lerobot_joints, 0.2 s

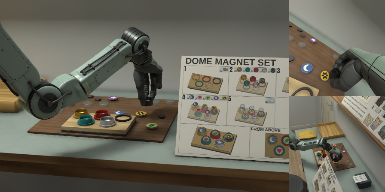R joints 38 25 91 20 -83 -31, 623 -316 79, 1 -1 -100, 100 -7 1, 36, tips 19 28 148, 31 82 150, 8 84 149, -13 50 71. Torso joints 632. Base. Camera -882 -771 622, 90 28 -32, 28 -96 -3
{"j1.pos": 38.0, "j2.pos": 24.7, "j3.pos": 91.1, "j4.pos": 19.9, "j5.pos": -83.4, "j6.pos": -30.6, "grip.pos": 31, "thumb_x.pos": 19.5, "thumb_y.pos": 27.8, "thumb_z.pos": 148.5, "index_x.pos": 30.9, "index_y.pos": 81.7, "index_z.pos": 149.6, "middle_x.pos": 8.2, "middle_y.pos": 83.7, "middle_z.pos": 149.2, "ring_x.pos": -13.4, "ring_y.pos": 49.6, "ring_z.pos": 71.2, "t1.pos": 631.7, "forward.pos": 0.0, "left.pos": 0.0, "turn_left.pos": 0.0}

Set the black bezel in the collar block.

{"j1.pos": 38.5, "j2.pos": 18.7, "j3.pos": 100.9, "j4.pos": 20.1, "j5.pos": -87.9, "j6.pos": -29.6, "grip.pos": 18, "thumb_x.pos": 20.6, "thumb_y.pos": 44.7, "thumb_z.pos": 144.6, "index_x.pos": 29.7, "index_y.pos": 73.8, "index_z.pos": 147.6, "middle_x.pos": 8.1, "middle_y.pos": 76.6, "middle_z.pos": 147.1, "ring_x.pos": -13.4, "ring_y.pos": 50.6, "ring_z.pos": 68.2, "t1.pos": 631.7, "forward.pos": 0.0, "left.pos": 0.0, "turn_left.pos": 0.0}
